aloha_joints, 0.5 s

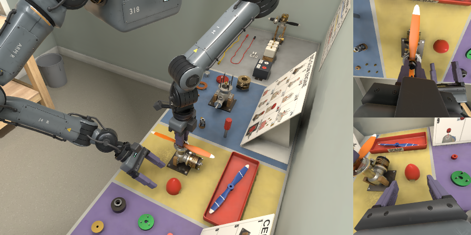R joints 16 63 -89 110 30 -16 -133, 351 -216 57, 69 41 -59, 51 -86 0, 76. L joints 91 -13 -125 92 -55 0 -151, 336 -87 131, 0 0 -100, 26 -97 0, 18. Torso joints 671. Base. Camera 759 -510 838, -52 48 -71, 67 74 2
[1.580, -0.229, -2.176, 1.598, -0.967, -0.008, -2.631, 0.20, 0.285, 1.104, -1.558, 1.915, 0.530, -0.273, -2.327, 0.81, 0.671, 0.000, 0.000, 0.000]

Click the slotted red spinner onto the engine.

[1.540, -0.204, -2.130, 1.587, -1.022, -0.040, -2.383, 0.28, 0.285, 1.104, -1.558, 1.915, 0.530, -0.273, -2.327, 0.81, 0.671, 0.000, 0.000, 0.000]
